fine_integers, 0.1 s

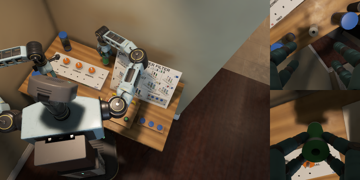R 557 -213 140, 1 0 -100, -74 -67 0, 19, tips 19 -16 130, 19 18 131, -19 17 131, -19 -15 131. L 342 99 311, 0 0 -100, -90 -43 0, 60, tips 19 38 131, 19 -38 131, -19 -38 131, -19 38 131. Base. Camera -250 -197 1322, 40 -14 -91, -16 -98 8
55696,-21323,13970,28698,-12775,123,1851,1898,-1635,13006,1857,1835,13078,-1857,1671,13080,-1857,-1540,13076,34159,9894,31065,26544,-16788,-59,6021,1852,3846,13110,1857,-3795,13101,-1857,-3804,13143,-1857,3833,13142,0,0,0

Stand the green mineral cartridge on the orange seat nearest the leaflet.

53222,-17073,18312,28645,-12905,98,308,1851,-383,12554,1857,-469,12075,-1857,-434,12077,-1857,610,12076,34150,9931,31064,26548,-16791,-55,6001,1852,3830,13110,1857,-3763,13100,-1857,-3863,13143,-1857,3827,13149,-1,-1,5
